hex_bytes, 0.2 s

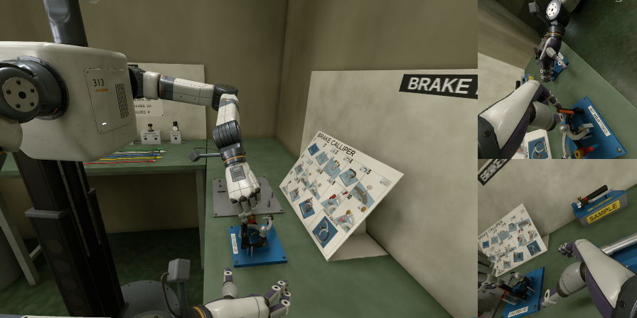R 41 390 308, 25 36 90, 96 0 -27, 96, tips 15 -12 123, 21 106 124, 4 106 125, -13 107 122, -28 104 102. L 22 351 465, 26 97 4, -12 -1 99, 0, tips 15 -36 124, 16 -57 125, 6 -45 63, -10 -43 56, -22 -42 51. Base. Camera 474, 1 37 93, 100 -2 0

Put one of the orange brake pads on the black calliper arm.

8008008008008008000008008008008008008008008008008008008008008008008067F281A80F802813FFF800800800800800800800800800800800800800800800800800800
